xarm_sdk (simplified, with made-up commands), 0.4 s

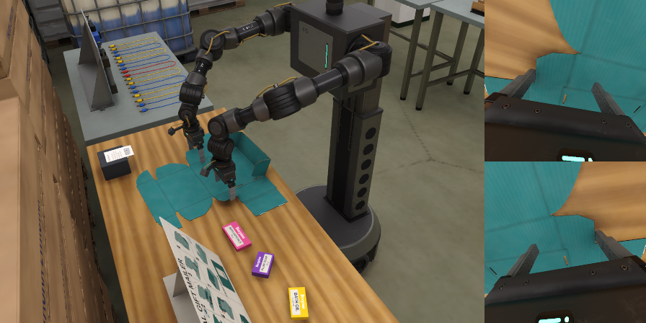R 629 -138 41, 0 5 -100, 2 -100 -5, 110. L 622 124 41, 0 -5 -100, 3 -100 5, 110. Base. Camera 1062 1253 1117, -33 -71 -62, -88 47 -7
right.set_servo_cartesian([629.1, -138.1, 40.8, -177.0, 0.1, 1.2])
right.set_gripper_position(850)
left.set_servo_cartesian([622.2, 123.6, 40.6, 176.9, 0.1, 1.6])
left.set_gripper_position(850)
base.move(0.0, 0.0, 0.0)

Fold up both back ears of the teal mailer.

right.set_servo_cartesian([628.2, -122.6, 59.4, -175.6, 0.1, 1.6])
right.set_gripper_position(848)
left.set_servo_cartesian([622.7, 107.8, 59.1, 175.3, 0.1, 1.6])
left.set_gripper_position(849)
base.move(0.1, 0.0, 0.0)
